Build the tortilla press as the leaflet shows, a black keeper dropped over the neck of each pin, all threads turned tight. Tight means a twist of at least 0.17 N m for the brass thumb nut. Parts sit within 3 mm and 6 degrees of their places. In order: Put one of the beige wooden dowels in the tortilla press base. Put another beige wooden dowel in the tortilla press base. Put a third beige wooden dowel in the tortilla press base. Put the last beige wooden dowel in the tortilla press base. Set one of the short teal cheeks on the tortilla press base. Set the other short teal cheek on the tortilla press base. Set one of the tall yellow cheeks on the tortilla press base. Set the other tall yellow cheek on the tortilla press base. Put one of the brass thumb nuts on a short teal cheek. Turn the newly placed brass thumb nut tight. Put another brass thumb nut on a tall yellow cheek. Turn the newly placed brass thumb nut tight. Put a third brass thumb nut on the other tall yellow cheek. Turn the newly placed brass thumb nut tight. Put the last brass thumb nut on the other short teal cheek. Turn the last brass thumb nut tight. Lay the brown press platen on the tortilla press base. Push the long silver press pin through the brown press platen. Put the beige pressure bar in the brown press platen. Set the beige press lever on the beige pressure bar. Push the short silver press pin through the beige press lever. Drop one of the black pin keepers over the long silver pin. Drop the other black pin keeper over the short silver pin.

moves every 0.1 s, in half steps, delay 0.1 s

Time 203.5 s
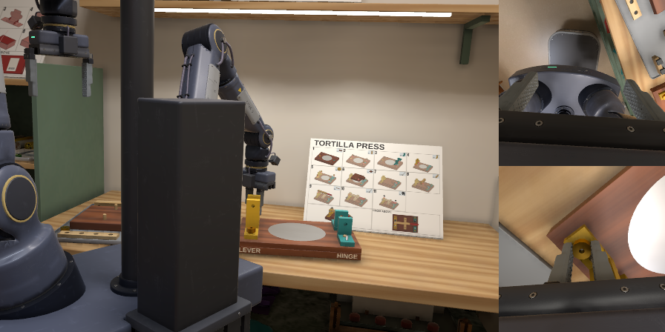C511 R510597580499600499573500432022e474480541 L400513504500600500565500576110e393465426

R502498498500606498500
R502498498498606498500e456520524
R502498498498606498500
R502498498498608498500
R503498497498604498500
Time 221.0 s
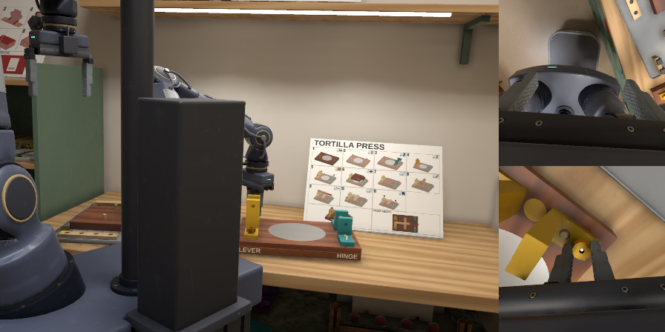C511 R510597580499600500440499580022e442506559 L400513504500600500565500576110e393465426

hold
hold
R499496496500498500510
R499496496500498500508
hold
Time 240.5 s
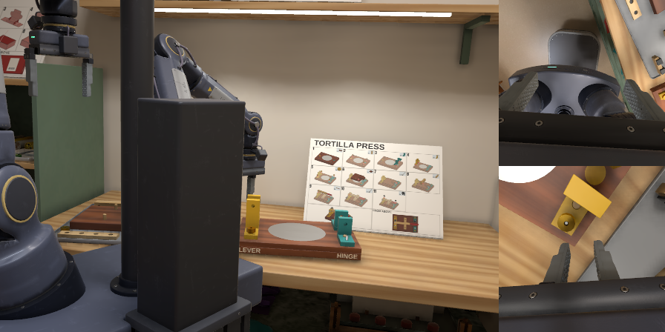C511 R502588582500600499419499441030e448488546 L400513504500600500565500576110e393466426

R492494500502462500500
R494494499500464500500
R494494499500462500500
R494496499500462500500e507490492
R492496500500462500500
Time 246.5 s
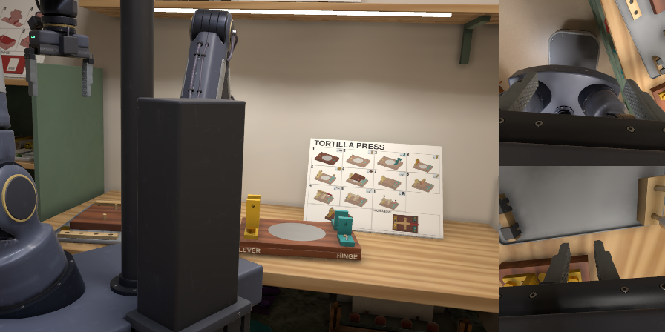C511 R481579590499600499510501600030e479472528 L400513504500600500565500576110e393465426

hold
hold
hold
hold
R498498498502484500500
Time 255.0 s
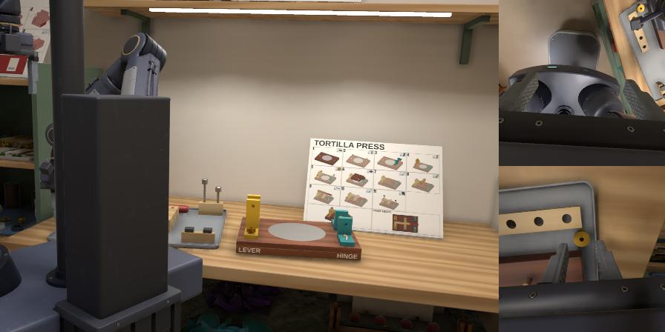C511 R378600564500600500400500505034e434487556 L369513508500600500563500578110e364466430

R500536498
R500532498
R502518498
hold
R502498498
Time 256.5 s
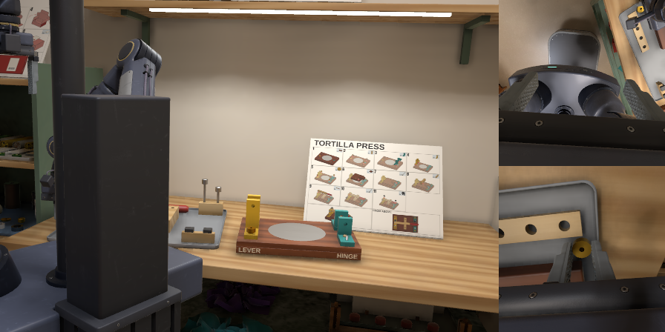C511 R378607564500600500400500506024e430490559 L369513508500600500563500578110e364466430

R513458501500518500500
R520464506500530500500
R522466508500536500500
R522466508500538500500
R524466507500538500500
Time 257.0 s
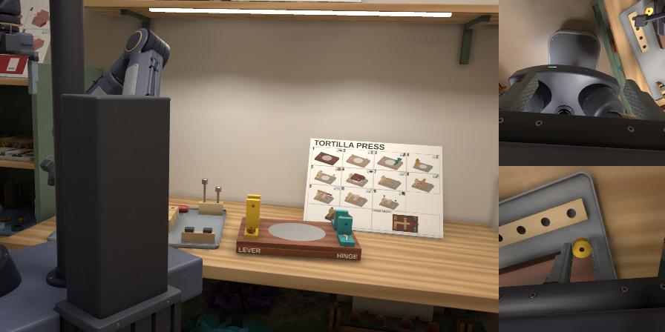C511 R382597566499600501404499529024e436484553 L369513508500600500563500578110e364466430

R524466507500540500500
R524468507500538500500
R524468507500538498500
R524466509500538500500
R524466509500538500500
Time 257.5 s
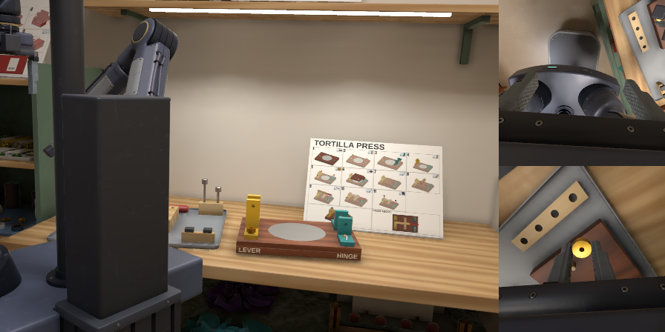C511 R388589568500600500421500561024e443479546 L369513508500600500563500578110e364466430

R526466507500538500500
R524466507500538500500
R524466507500538500500
R524466507500538500500
R526468507500538500500
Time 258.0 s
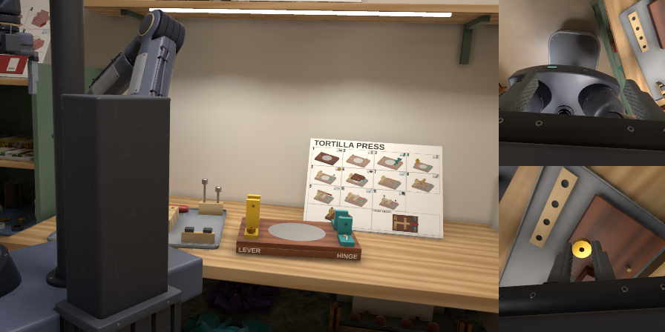C511 R395580571500600500447499585024e448475538 L369513508500600500563500578110e364466430

R526474509500538500500
R529478510500538500500
R531480510500538500500
R533484509500538500500
R533486511500538500500
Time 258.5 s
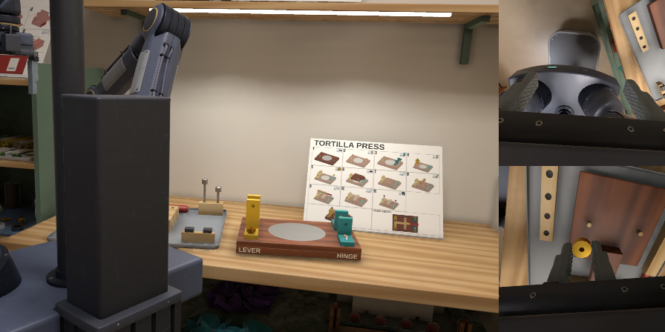C511 R403574574499600501481499598024e452472532 L369513508500600500563500578110e364466430

R534490513500538500500
R537494512500538500500
R539498512500538500500
R537498512500538500500
R538498514500538500500
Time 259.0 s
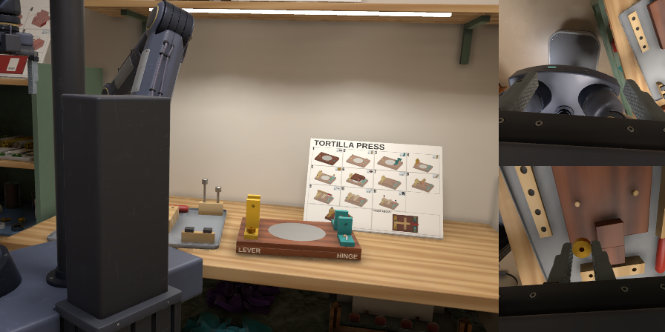C511 R412573578499600500516500599024e455471528 L369513508500600500563500578110e364466431

R540498514500538498500
R539498512500538498500
R539498512500538500500
R537498512502538500500
R537496512502538500500
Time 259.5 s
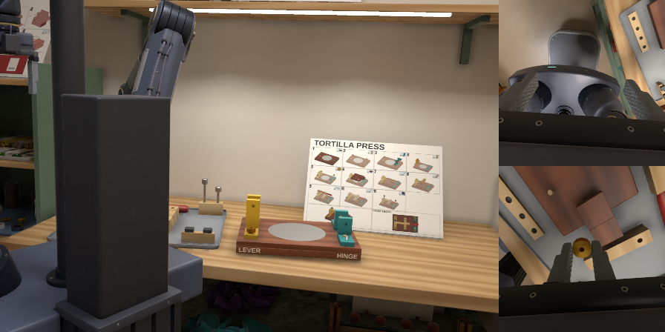C511 R422573583500600500550500587024e456470526 L369513508500600500563500578110e364466430

R538496514500538500500
R537498512500538500500
R539500510500538500500
R539498510500538500500
R539496508500538500500
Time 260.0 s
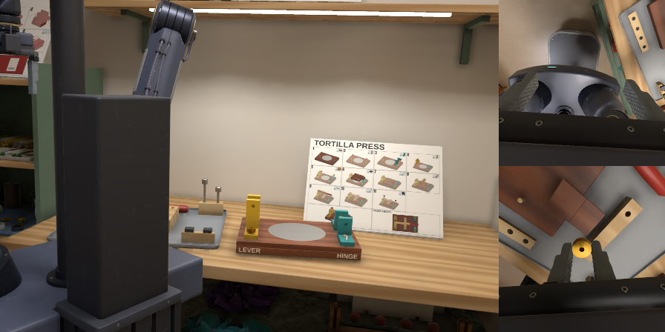C511 R432573587500600500577500564024e456470526 L369513508500600500563500578110e364466430

R538498504500538500500
R537498500502538500500
R540498498502540500500
R540498494500538500500
R539498490500538500500
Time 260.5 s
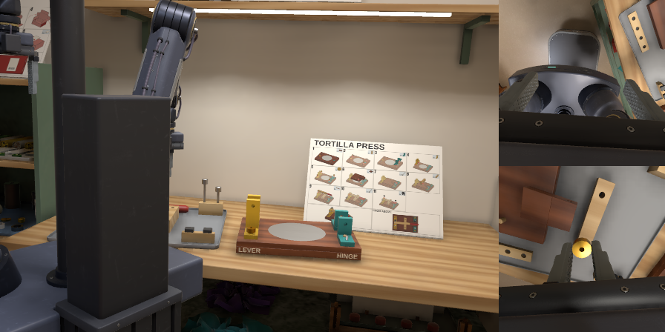C511 R443573588500600501595500532024e457470524 L369513508500600500563500578110e364466430

R538498488500538500500
R537498484500538500500
R537498482500538500500
R537498482500538500500
R537498482500538500500
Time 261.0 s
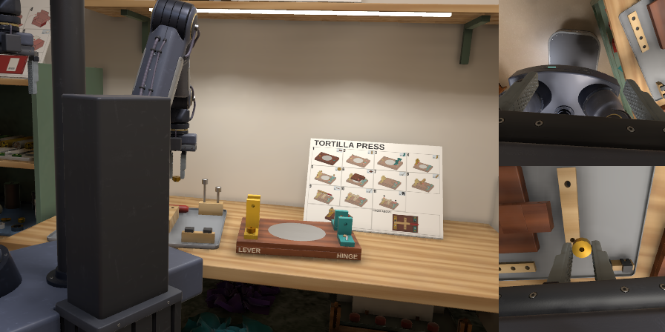C511 R453573585500600500600500497024e458469521 L369513508500600500563500578110e364466431

R539498481500538500500
R539498481500536500500
R537498482500536500500
R537498480500538500500
R537498480500538500500
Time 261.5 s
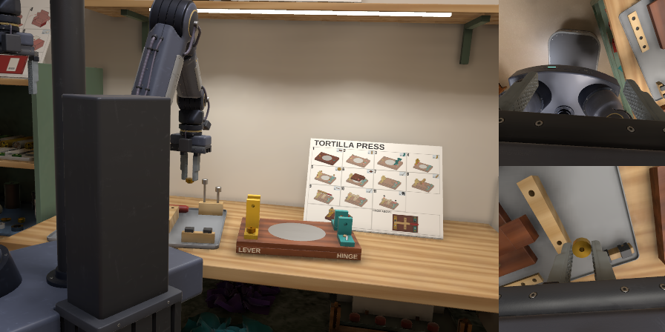C511 R463573581500600500593500463024e458468517 L369513508500600500563500578110e364466431

R539498481500540500500
R539498481500538500500
R539496481500538500500
R537498480500538500500
R537498480500538500500
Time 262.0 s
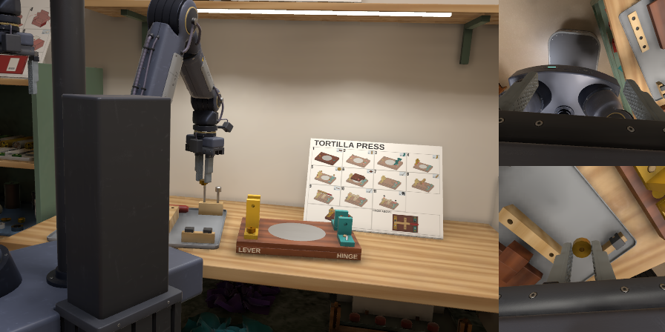C511 R474573576499600500574501432024e458468515 L369513508500600500563500578110e364466430

R537498482500538500500
R539498481500538498500
R537498482500538498500
R537498482500538500500
R539498481500538500500
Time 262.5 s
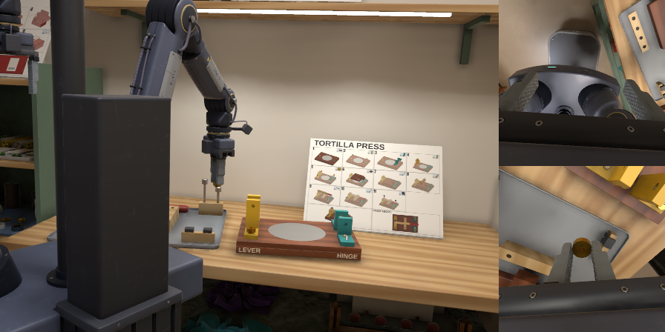C511 R484573572500600500545500411024e457467514 L369513508500600500563500578110e364466430

R537498482500538500500
R537498482502538500500
R537498480502538500500
R539498480500538500500
R537498482500538500500
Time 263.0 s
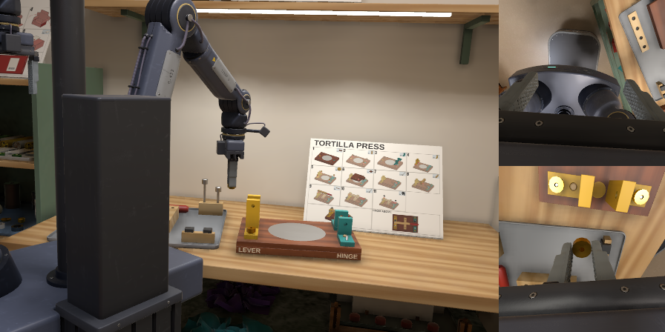C511 R494573568500600501511501401024e457468516 L369513508500600500563500578110e364466430

R537498482500538500500
R537498482500538500500
R537500482500538500500
R539498481500538500500
R537498482500536500500
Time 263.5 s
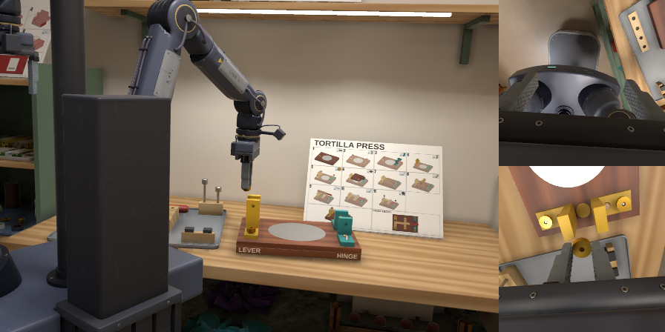C511 R504573563500600500475500403024e457469519 L369513508500600500563500578110e364466430

R537498482500538498500
R537498482500538498500
R537498480500538500500
R539498480500538500500
R537498482500538500500
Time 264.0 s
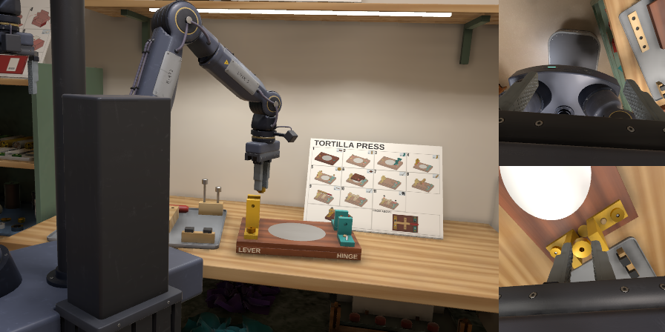C511 R514573559500600500443500418024e459470524 L369513508500600500563500578110e364466430

R537500484500538500500
R537500482500538500500
R535498482502536500500e515510515
R522498487502522500500
hold
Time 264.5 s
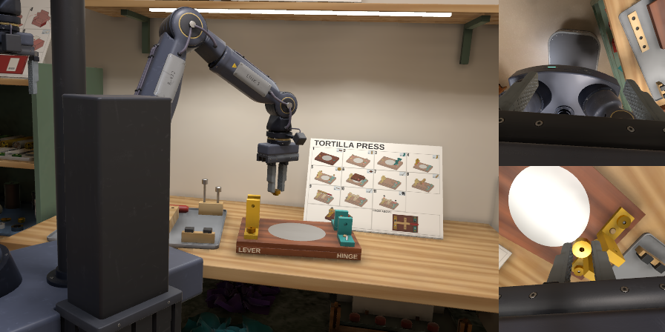C511 R524573555500600501419500441024e462473530 L369513508500600500563500578110e364466430

R500498498
hold
R502498498500504500500
R514498491500516500500
R530498486500530500500
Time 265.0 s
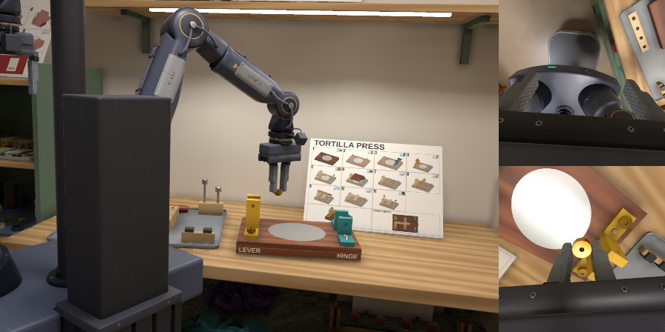C511 R525573555500600501417500444024e462473530 L369513508500600500563500578110e364466430

R537500482500538500500
R539500481500538500500
R539498481500538500500
R537498482500538500500
R537498482500538500500
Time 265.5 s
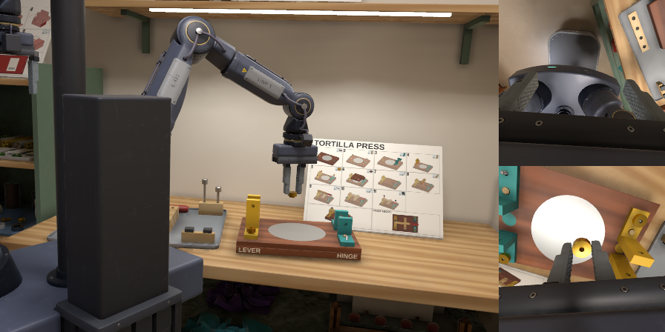C511 R535573550500600500403500475024e466478536 L369513508500600500563500578110e364466430

R537498482500538498500
R537498482500538498500
R537500480500540500500
R537502482500538500500
R535504482500538500500
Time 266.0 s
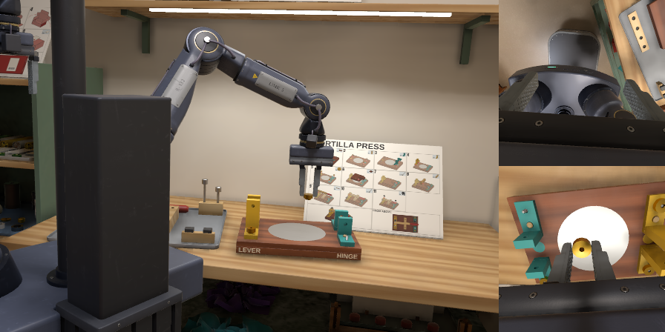C511 R545573546500600500401500511024e472483541 L369513508500600500563500578110e364466430

R535508482500538500500
R533512483502538500500
R532516485502538500500
R532518485500538498500
R532520485500538498500
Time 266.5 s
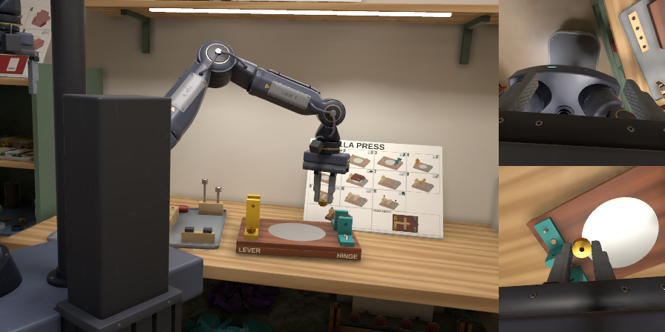C511 R554577542500600501411499545024e480491545 L369513508500600500563500578110e364466430

R530522486500538500500
R530522486500538500500
R530522486500538500500
R529522484500538500500
R529522484500538500500
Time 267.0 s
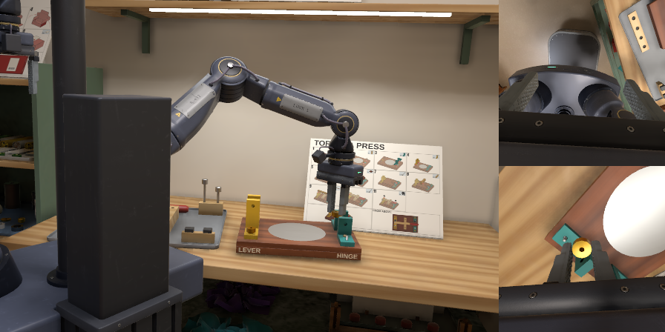C511 R563583539500600500432500574024e488500548 L369513508500600500563500578110e364466430

R530522486500538498500
R526522486500534498500
R518530490500522500500
R509536494502512500500
R502524498
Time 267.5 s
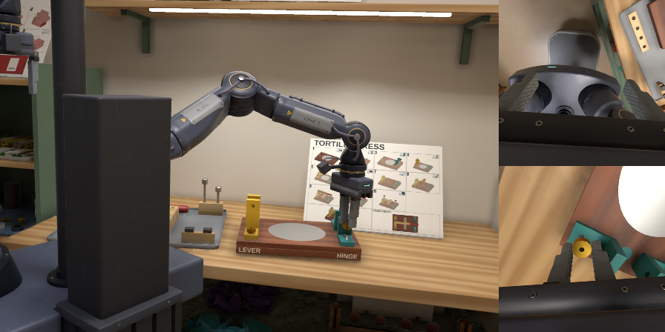C511 R569590536499600500456500590024e495508548 L369513508500600500563500578110e364465430

hold
hold
hold
R500498498
R500500498498500502500
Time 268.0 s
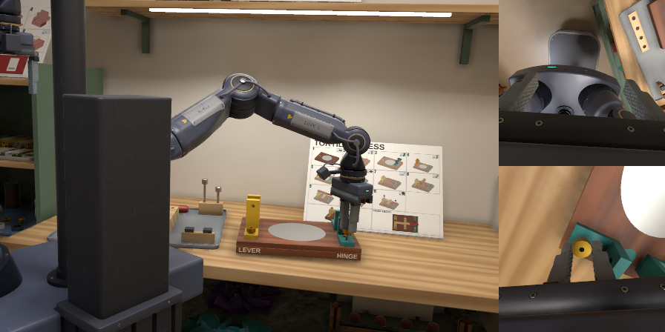C511 R569592536500600500456500590024e496510548 L369513508500600500563500578110e364465430

R498504498
R498506498498500502500
R498508498
R500508498
R500510498
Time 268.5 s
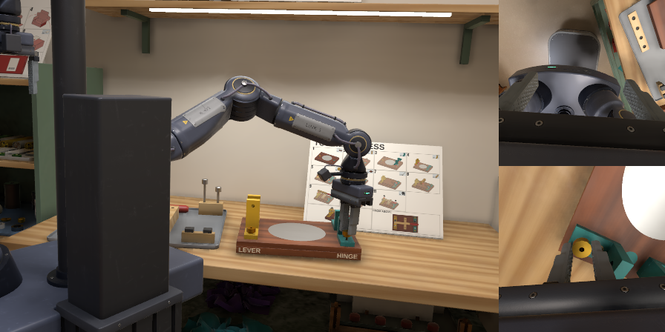C511 R569594536498600499456500590024e497511548 L369513508500600500563500578110e364466430

R500508498
R498504498
hold
hold
R500502498498538500500
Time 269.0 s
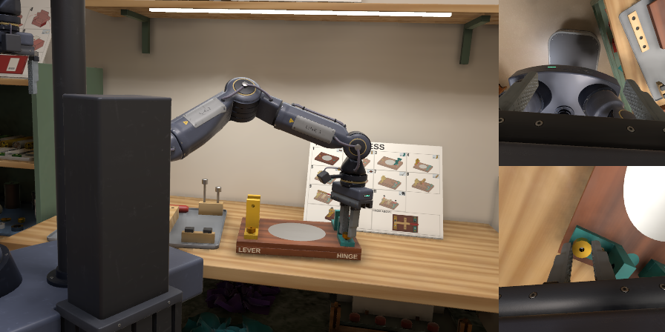C511 R569596536498600499456500590024e497512548 L369513508500600500563500578110e364465430

R500502498498570498500
R500502498498554498500
hold
R500502500500504500500
hold
